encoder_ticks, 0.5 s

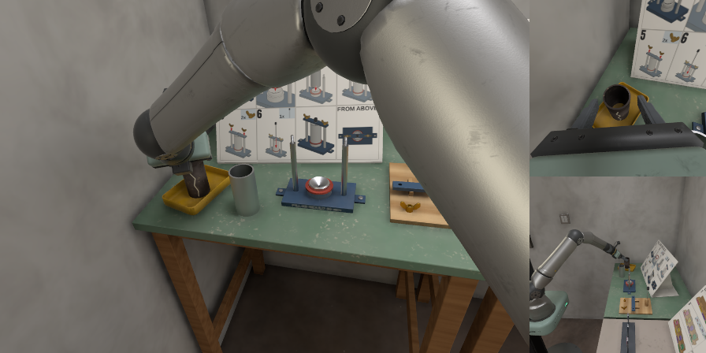R joints -42 47 23 81 -86 36 -86, 524 583 108, 69 33 -65, 43 -90 0, 70. Torso joints 437. Camera 8 213 460, 77 30 -57, 29 -95 -11
1568,2578,2314,2974,1066,2455,1072,70,437

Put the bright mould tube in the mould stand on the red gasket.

1580,2407,2307,3204,1042,2462,1201,70,437
